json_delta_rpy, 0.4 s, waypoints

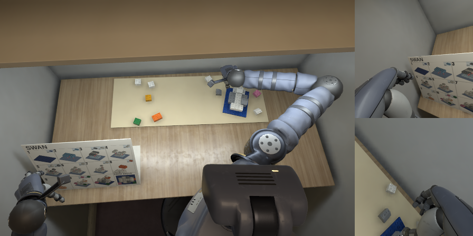R 370 -520 147, -13 -16 -98, 79 -61 -1, 30, tips 15 16 124, 15 78 125, 6 44 74, -10 40 66, -21 39 60. L 503 313 340, 0 0 -100, -100 0 0, 96, tips 15 12 123, 21 -106 124, 4 -106 125, -13 -107 122, -28 -104 102. Camera 167 85 1098, 24 -29 -93, -74 -68 2

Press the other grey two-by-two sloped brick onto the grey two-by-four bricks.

{"right": {"position": {"x": 11.3, "y": 1.4, "z": -84.1}, "rotation": {"roll": -2.5, "pitch": 1.2, "yaw": -13.2}, "thumb": {"thumb_x": 0.1, "thumb_y": -0.2, "thumb_z": 0.0}, "index": {"index_x": 0.0, "index_y": 0.1, "index_z": 0.0}, "middle": {"middle_x": 0.0, "middle_y": 0.0, "middle_z": 0.1}, "ring": {"ring_x": -0.1, "ring_y": 0.5, "ring_z": -0.5}, "little": {"little_x": 0.4, "little_y": -0.1, "little_z": 0.0}}, "left": {"position": {"x": -0.2, "y": -0.1, "z": 0.1}}}
